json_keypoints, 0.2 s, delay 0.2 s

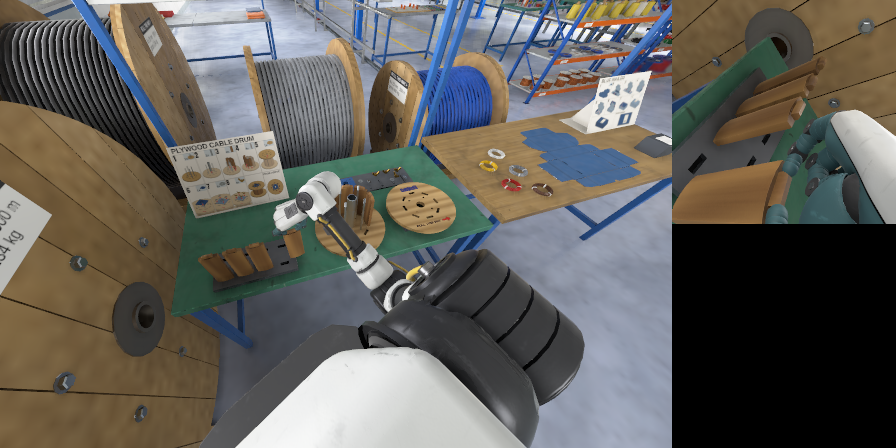R 472 -226 974, 32 -10 -94, 31 95 0, 15, tips 18 25 107, 19 65 108, 6 45 62, -10 43 56, -22 42 51. Base. Head -41 51. Camera 49 -53 1546, 47 -41 -78, -66 -76 0
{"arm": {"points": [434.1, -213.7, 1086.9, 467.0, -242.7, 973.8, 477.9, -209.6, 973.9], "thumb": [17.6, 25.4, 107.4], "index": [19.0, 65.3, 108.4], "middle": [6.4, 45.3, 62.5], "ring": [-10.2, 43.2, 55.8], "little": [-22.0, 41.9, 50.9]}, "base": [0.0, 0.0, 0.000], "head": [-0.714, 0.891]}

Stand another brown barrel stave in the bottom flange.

{"arm": {"points": [392.6, -319.9, 1086.1, 429.1, -333.2, 972.1, 431.0, -313.3, 972.2], "thumb": [17.7, 39.7, 100.6], "index": [20.6, 48.2, 99.4], "middle": [6.4, 45.1, 62.7], "ring": [-10.5, 43.0, 55.5], "little": [-21.6, 41.9, 50.8]}, "base": [0.0, 0.1, 0.000]}
